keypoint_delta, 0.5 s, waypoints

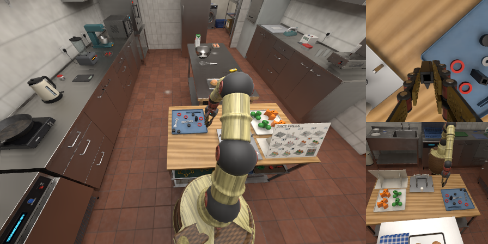R 219 829 654, 0 100 1, -80 -1 60, 20. Base. Camera 1792, 0 78 62, 100 0 0

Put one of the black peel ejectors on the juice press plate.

R574490458476500505528500495 B500500500
